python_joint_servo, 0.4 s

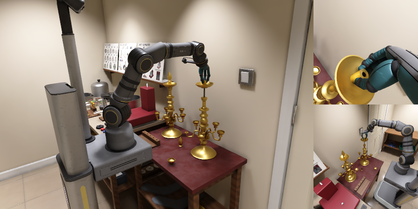R joints 52 24 56 77 -8 51 -17, 574 -36 455, 3 3 -100, 96 27 4, 14, tips 13 25 104, 20 52 105, 5 53 105. Torso joints 582. Base. Camera -271 -860 704, 51 80 -31, 83 -55 -6
arm.servo_j([0.914, 0.422, 0.985, 1.351, -0.143, 0.893, -0.302])
arm.gripper.move(0.014)
arm.move_thumb(0.013, 0.025, 0.104)
arm.move_index(0.020, 0.052, 0.105)
arm.move_middle(0.005, 0.053, 0.105)
torso.move(0.582)
base.move(0.000, 0.000, 0.000)

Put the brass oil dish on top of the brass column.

arm.servo_j([0.916, 0.424, 0.983, 1.369, -0.141, 0.875, -0.305])
arm.gripper.move(0.000)
arm.move_thumb(0.014, 0.039, 0.099)
arm.move_index(0.019, 0.045, 0.103)
arm.move_middle(0.005, 0.046, 0.102)
